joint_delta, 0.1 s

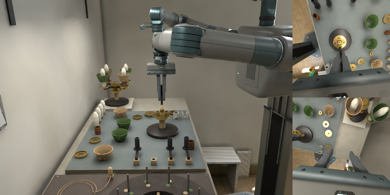R joints 121 67 -100 122 -71 99 -119, 461 -371 293, 0 0 -100, -11 -99 0, 70. L joints 101 6 -97 101 -81 83 -8, 508 -81 175, 0 1 -100, 98 -20 0, 9. Torso joints 741. Base. Camera 761 1056 564, -15 -94 -31, -99 17 -3

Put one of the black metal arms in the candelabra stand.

R500501500500500500500500 L498500498501497498501491 B500500500
